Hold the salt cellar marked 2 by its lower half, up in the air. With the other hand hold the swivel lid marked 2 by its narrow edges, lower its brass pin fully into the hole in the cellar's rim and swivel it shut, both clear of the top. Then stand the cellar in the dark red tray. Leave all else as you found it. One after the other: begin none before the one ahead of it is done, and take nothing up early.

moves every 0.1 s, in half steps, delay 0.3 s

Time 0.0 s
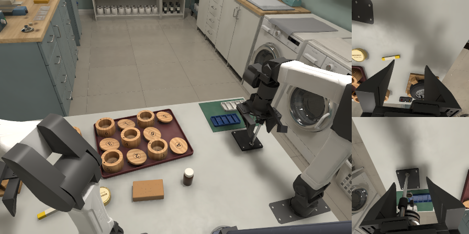C542 R587646388502600500403502477075 L404639307499600500403499475075

hold
L496502518500498500500
L492504545503492500500
L490508577506486501500
L491512604507482499500
L493516620507480499500
L496516623507480499500
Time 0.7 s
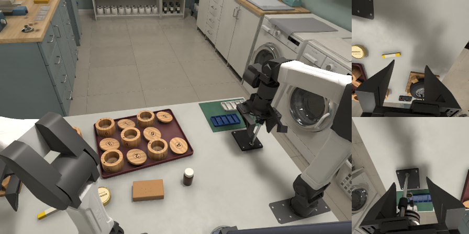C542 R587646388502600500403502477075 L404639312499600500404499473075

L497516625507480502500
L497514625507478502500
L501514627508478501500
L502516628508478501500
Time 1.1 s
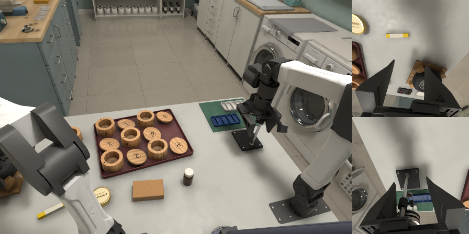C542 R587646388502600500403502477075 L403642336499600505408501460075

L504520627507478502500
L504524627507478505500
L505528626507478505500
L505532626509478505500
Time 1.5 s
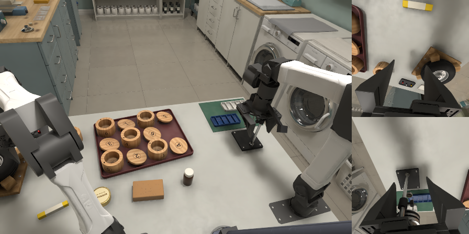C542 R587646388502600500403502477075 L403644356497600509414502449075

L507534625509478505500
L508536626511476507500
L507534612511478507500
L505530590509482505500
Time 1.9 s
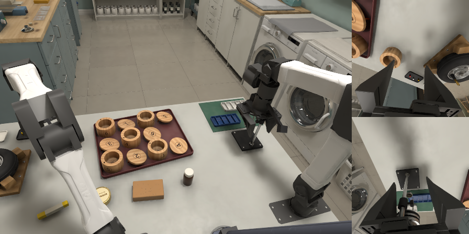C542 R587646388502600500403502477075 L404649379493599513421502438075

L503522562507488505500
L499514541505492503500
L497508522
hold
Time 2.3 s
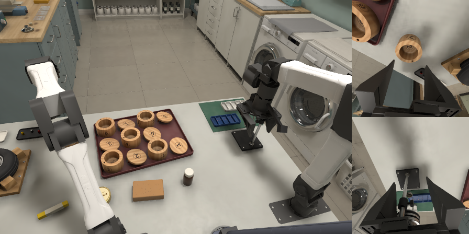C542 R587646388502600500403502477075 L406655399487598518430504429075

hold
hold
hold
hold
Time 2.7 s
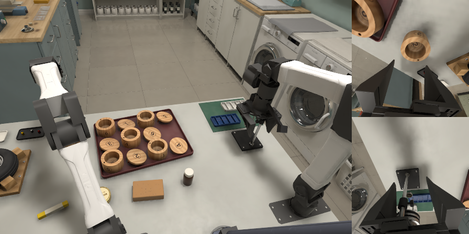C542 R587646388502600500403502477075 L406656402487597519431504428075

hold
L489514499497500500500
L483526495
L487540490493502498500
L490552487492500496500
L496554488492500496500
L501548492495500497500
L509540495
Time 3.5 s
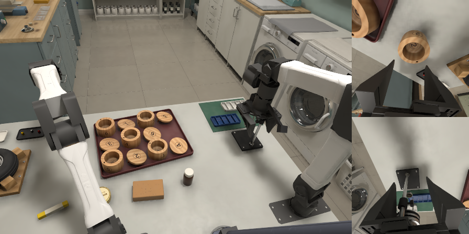C542 R587646388502600500403502477075 L404661401488598516431503428075

L515534496496500498500
L517524492497498500500
L517512492
L514506492500498500500
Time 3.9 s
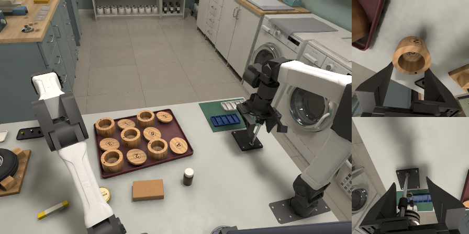C542 R587646388502600500403502477075 L404669400490599514431503428075

L511502494
L506498495
hold
L502498499
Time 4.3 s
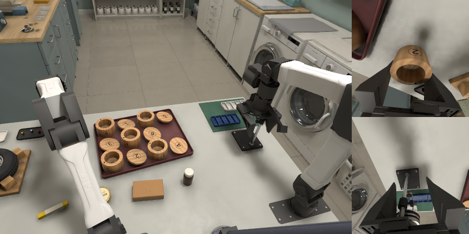C542 R587646388502600500403502477075 L408672398490599512432502427075

hold
L503498500501498502490
hold
hold
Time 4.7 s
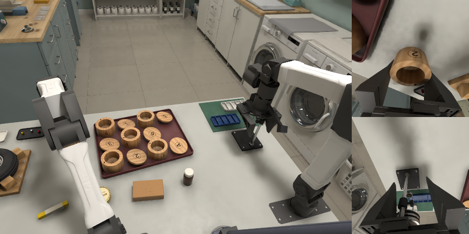C542 R587646388502600500403502477075 L408672397490599512432502427075

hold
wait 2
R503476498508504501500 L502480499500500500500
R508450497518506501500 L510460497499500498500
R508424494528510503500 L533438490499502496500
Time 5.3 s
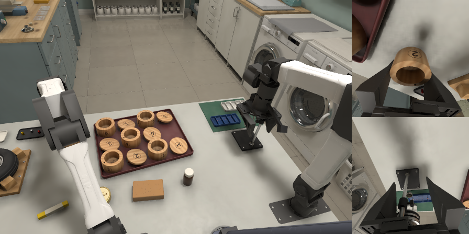C542 R587646388502600500403502477075 L408672397490599512432502427074

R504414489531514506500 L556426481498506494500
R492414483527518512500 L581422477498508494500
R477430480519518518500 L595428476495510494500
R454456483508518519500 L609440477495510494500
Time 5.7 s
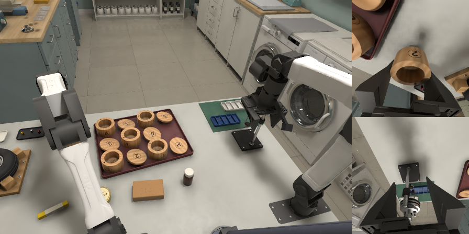C542 R588634388499599515402502483075 L413663395492599511430503428075

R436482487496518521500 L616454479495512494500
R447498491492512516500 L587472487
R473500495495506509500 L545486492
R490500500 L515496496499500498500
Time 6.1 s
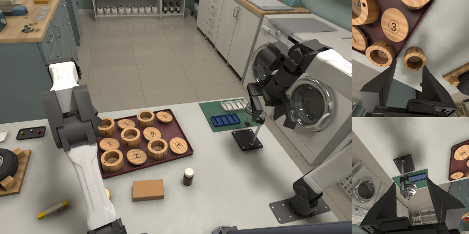C542 R582625385491597523401493492075 L430653392496599509426503433065

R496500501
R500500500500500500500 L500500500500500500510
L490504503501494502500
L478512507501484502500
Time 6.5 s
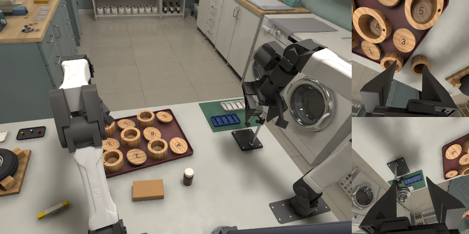C542 R577625384487597520401488496075 L438651390497600508424503435065

L466514509500474503500
L458512508501468504500
L451508506501464504500
L448508503501462504500
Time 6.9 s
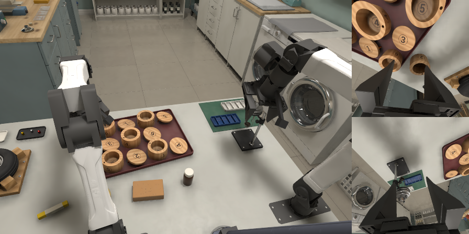C542 R577625384487597521401488496075 L434652391496600508430503429075

L450506501501462504500
L450506498501462504500
L450506498501462504500
L450508498501462504500
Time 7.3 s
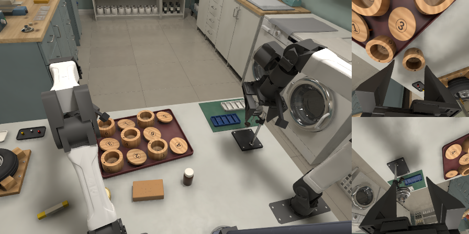C542 R577625384487597521401488496075 L427653392492599507445502416075

L454510503501466504500
L462514510501472504500
L470514511501480504500
L481512508501488502500
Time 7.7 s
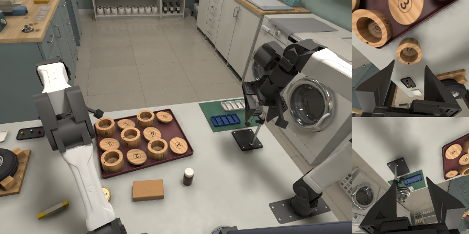C542 R577625384487597521401488496075 L418654392488599506467501406075

L488508504
hold
hold
hold
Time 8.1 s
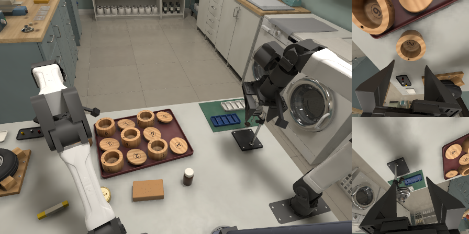C542 R577625384487597521401488496075 L413657393486599505478502403075

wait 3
L503516508498498501500
L509528511497500500500
L508538507
L507542505
L507548502501498502500
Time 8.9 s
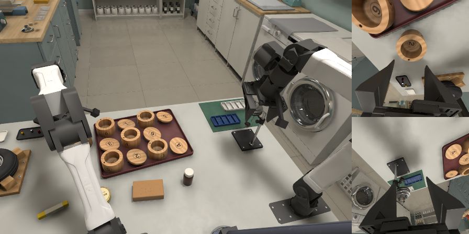C542 R577625384487597521401488496075 L414659394486599504478501403075

L508546501
L512540498
L513530497
L514522499
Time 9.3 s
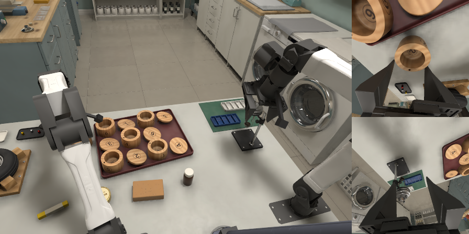C542 R577625384487597521401488496075 L415666394486599504478501403075

L516514498
L513508497
L512502498
L507500499500500500500
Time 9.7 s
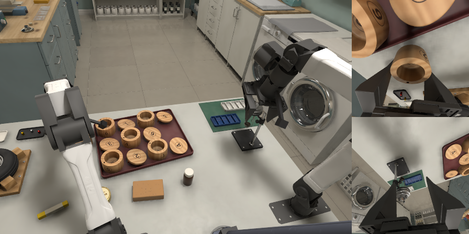C542 R577625384487597521401488496075 L418672394486599504478501403075

hold
L503498500
L503498500500500500491
hold
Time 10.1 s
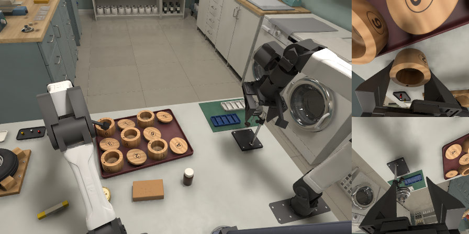C542 R577625384487597521401488496075 L420673394486599504478501403075

hold
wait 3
R482510494492504503500 L503480498
R463518489483510508500 L511462494499500498500
R446526484474516513500 L534444485500504497500
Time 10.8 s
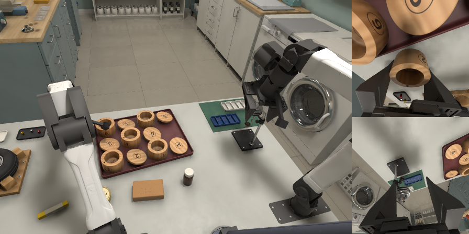C542 R577625384487597521401488496075 L420673394486599504477501403074

R438530480468518515500 L561434477500508497500
R433530479464518516500 L582432465503512498500
R430528479462518517500 L593436460503514498500
R431528481461520515500 L604444454503516498500
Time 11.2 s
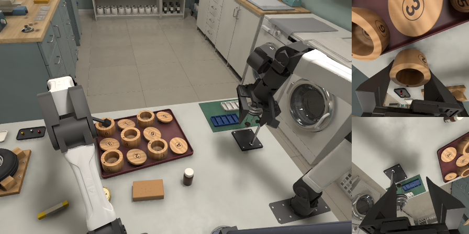C542 R570629382483598510402483504075 L423666392487599504476501403074

R431528481461520515500 L612454452503518498500
R433526479463518514500 L615464452506518498500
R431524481463518514500 L616472454509520498500
R432522482461518515500 L616482454509522498500
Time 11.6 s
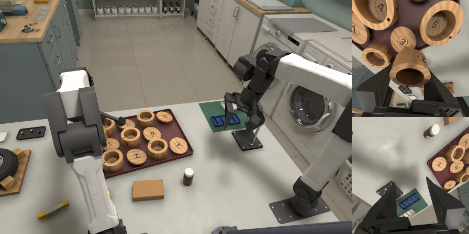C542 R556635378472595487406476523075 L443654383489599508465503407074

R434520484461520515500 L617490451509522498500
R438520486460518514500 L617496448509520498500
R439520490462518513500 L616498447510520500500
R445520495462518513500 L615498445512522498500
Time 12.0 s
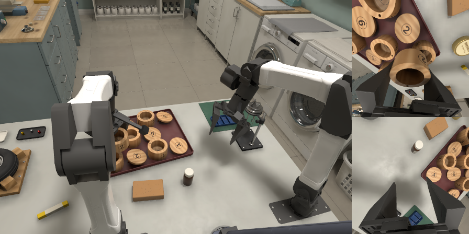C542 R544639374461587468412475540075 L465650374491599514452508413074

R450520501460518514500 L616498447512522498500
R455518508460520514500 L616498454512522496500
R457518511460520514500 L615502465512522496500
R458514508462518513500 L600504485512518496500
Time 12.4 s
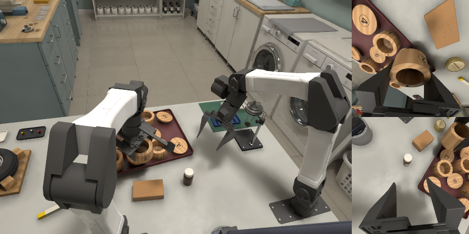C542 R534642373450573453419480555075 L486650364495598522439514422074

R456512502460516511500 L580506501510514497500
R459510497460516511500 L551504510509508498500
R464508490460514511500 L531502511
R469504486466510509500
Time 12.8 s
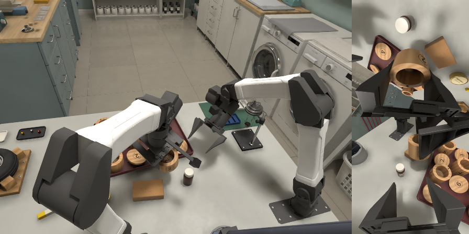C542 R527645374440558444426488566075 L504651359500596527431520430074

R476502486472508507500 L508498507502500499500
R485502491481506505500
R492502493487504503500
hold
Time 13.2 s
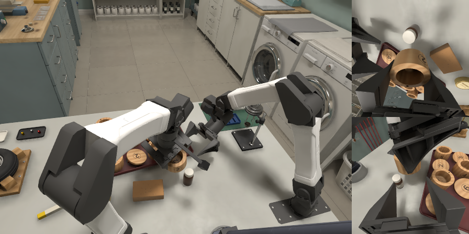C542 R521646372433540438432500573075 L509651360502596529429522433074

R497500500497500500500
hold
hold
hold
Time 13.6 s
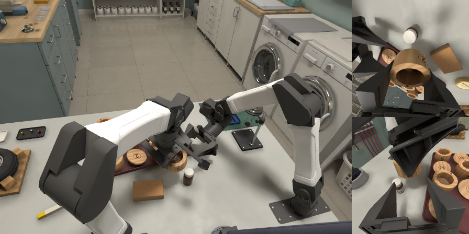C542 R520647371431535437433504575075 L509651360502596529429522433074

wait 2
L506498511
L512498518504498499500
L518496526
L522494531
L524494530
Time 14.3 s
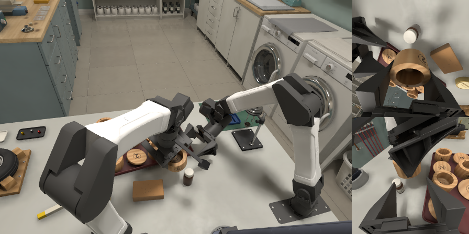C542 R520646371431535437433504574075 L509651360502596529429522433074

L521494527502498499500
L521494524
L520494522
L521492519
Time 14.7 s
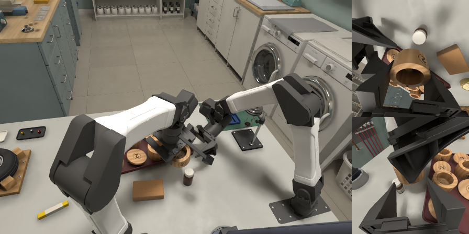C542 R520646371431535437433504574075 L513651364502595530429523433074

L516492518501498502500
L514494514
L509496511
L506496511
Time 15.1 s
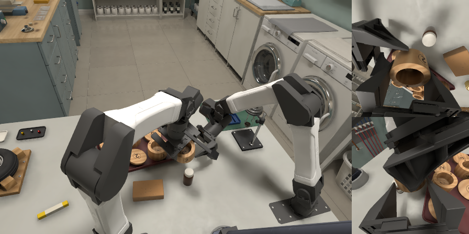C542 R520646371431535437433504574075 L517649368502595531430523433074

L503496508
hold
hold
R500500500498500501491
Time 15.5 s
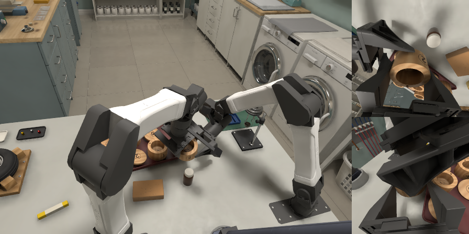C542 R520646371431535437433504575075 L518649369501595530430522432074

hold
hold
hold
hold
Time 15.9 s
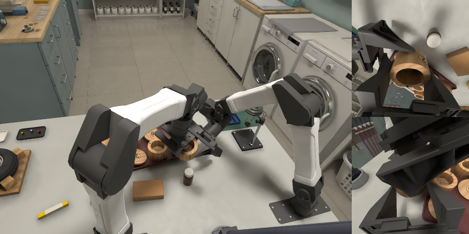C542 R520646371431535437433504575074 L518649370501595530430522433074

hold
L501500504500500500510
L500500503
L495496507500502500500
L490488510
L487472510502502499500
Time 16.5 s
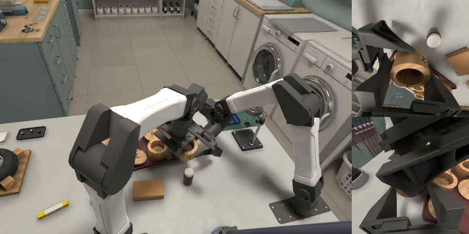C542 R520646371431535437433504575074 L518649370501595530430522432075

L483456508
L478448507500498500500
L472450507498494501500
L459462509495482504500
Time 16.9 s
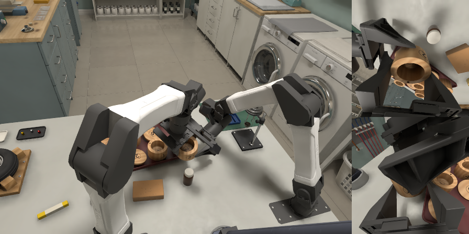C542 R520646371431534437433504575074 L516645371501596530429522433075

L450476514492472506500
L442496518489464506500
L440516514487462506500
L439534507485460507500
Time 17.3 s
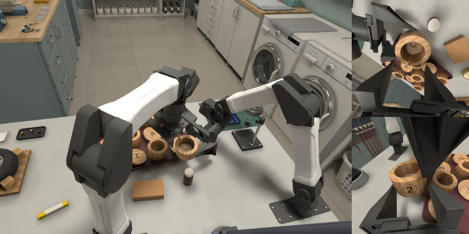C542 R520646371431534437433504575074 L510638373498596528434520428075

L438546503483458508500
L438548498482456506500
L438544496484458505500
L437538494484456505500
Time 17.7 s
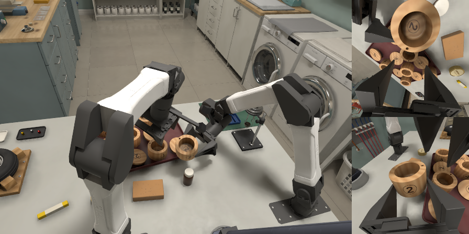C542 R520646371431534437433504575074 L498642375487598517456510411075

L434534494485456504500
L433530492485456504500
L433528492485456504500
L435528492487456506500
